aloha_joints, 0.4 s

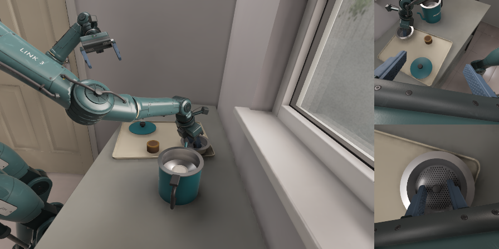R joints 42 30 -36 48 -141 53 12, 628 -389 770, 44 -6 -89, -13 -99 1, 40. L joints 35 -2 -13 101 61 -110 113, 446 -10 1048, -6 -77 -64, -91 30 -27, 110. Torso joints 446. Base. Camera 102 -804 1200, 66 59 -46, 70 -71 9
[0.616, -0.037, -0.220, 1.765, 1.066, -1.918, 1.974, 1.00, 0.725, 0.526, -0.621, 0.844, -2.463, 0.926, 0.210, 0.36, 0.446, 0.000, 0.000, 0.000]

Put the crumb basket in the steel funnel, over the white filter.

[0.616, -0.037, -0.220, 1.764, 1.067, -1.917, 1.973, 1.00, 0.728, 0.520, -0.623, 0.828, -2.464, 0.916, 0.206, 0.36, 0.446, 0.000, 0.000, 0.000]
